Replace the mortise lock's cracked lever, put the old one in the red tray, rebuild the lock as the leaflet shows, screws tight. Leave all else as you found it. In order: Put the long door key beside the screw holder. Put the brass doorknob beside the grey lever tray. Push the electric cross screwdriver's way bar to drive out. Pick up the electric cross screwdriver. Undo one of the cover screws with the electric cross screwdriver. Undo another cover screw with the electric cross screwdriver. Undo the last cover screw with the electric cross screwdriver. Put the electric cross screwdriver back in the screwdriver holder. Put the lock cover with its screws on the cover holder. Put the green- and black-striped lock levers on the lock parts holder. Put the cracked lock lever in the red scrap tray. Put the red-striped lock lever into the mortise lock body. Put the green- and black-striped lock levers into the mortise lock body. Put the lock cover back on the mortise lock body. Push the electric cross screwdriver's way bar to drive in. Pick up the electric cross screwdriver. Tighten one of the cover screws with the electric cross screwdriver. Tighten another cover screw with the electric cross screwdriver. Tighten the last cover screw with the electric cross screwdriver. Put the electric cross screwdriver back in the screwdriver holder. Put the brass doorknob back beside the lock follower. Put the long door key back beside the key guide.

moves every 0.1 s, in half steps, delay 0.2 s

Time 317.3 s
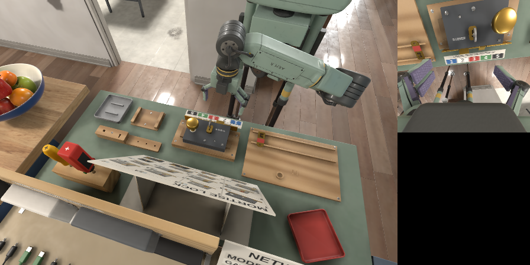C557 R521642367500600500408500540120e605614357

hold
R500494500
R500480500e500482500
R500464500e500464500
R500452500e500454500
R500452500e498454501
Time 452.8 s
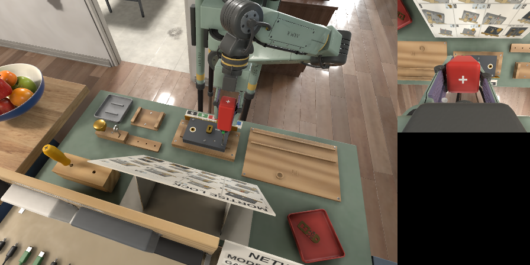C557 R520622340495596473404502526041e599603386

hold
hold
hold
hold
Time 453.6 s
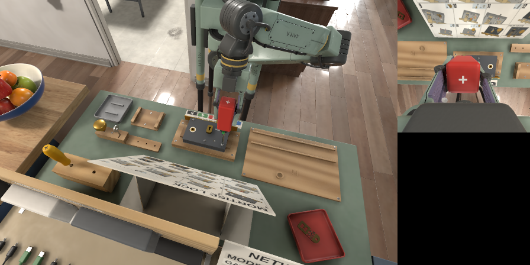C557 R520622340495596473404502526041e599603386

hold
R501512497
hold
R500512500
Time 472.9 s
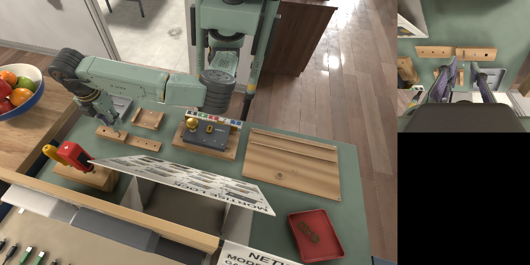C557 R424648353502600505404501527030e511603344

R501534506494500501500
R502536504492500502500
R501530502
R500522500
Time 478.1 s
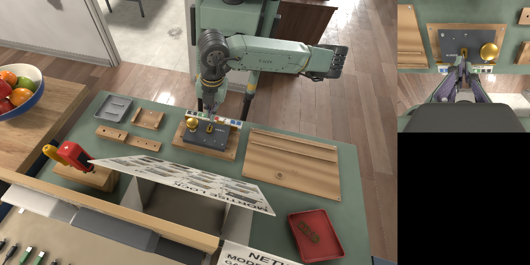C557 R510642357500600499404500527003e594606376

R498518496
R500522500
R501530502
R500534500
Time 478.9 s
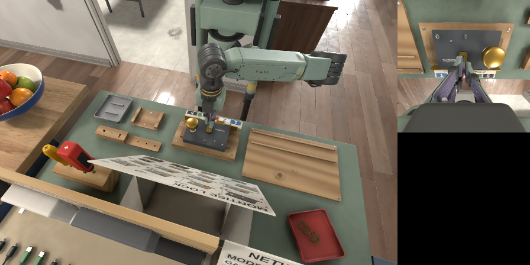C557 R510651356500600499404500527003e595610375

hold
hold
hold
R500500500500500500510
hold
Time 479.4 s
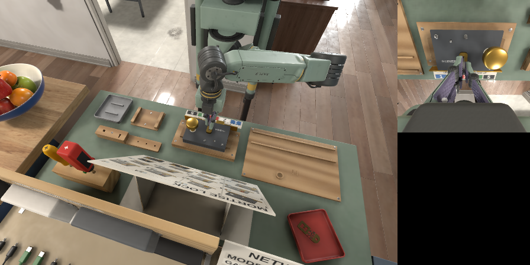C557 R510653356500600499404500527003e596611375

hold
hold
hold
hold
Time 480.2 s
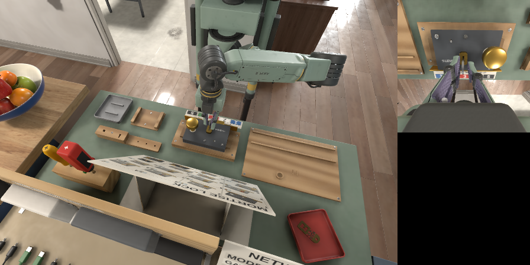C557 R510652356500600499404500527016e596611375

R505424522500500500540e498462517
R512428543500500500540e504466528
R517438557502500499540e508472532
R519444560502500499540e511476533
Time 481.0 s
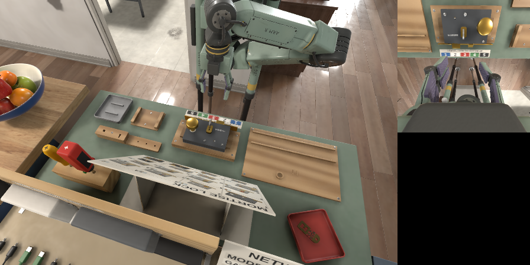C557 R514627372500600499404501527075e597599384

hold
hold
hold
hold
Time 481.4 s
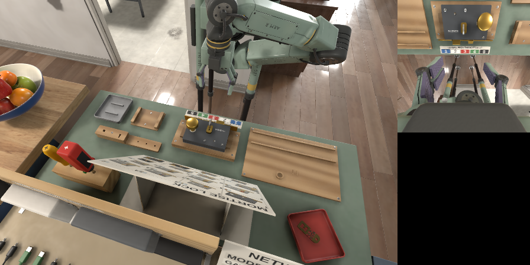C557 R514625373501600500404501527084e597599385

hold
hold
hold
hold
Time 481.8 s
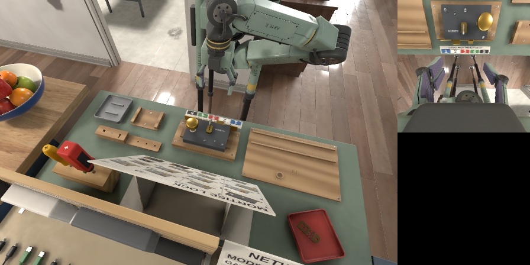C557 R514625373501600500404501527084e596599385

hold
hold
hold
hold
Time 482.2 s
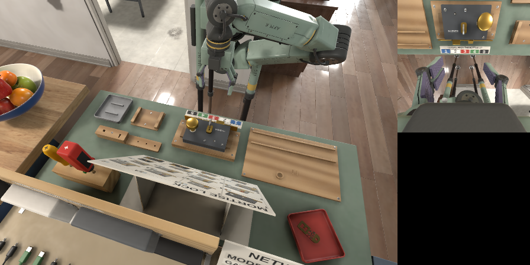C557 R514625373501600500404501527084e596599385

done
